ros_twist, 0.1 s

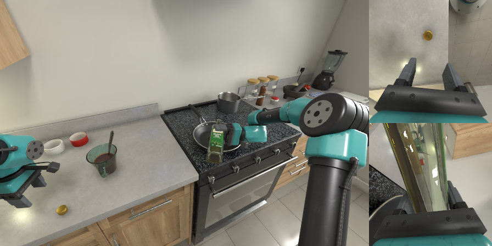R 603 -268 158, 17 99 1, 2 -1 100, 62. L 438 418 135, 0 0 -100, -100 9 0, 60. Camera 58 -16 601, 82 -15 -55, -18 -98 0

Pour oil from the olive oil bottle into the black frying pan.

right_twist: {linear: {x: 0.000, y: 0.000, z: 0.007}, angular: {x: -0.25, y: -0.49, z: 0.00}}
right_gripper: {position: 0.052}
left_twist: {linear: {x: 0.000, y: 0.000, z: 0.000}, angular: {x: 0.00, y: 0.00, z: 0.00}}
left_gripper: {position: 0.060}
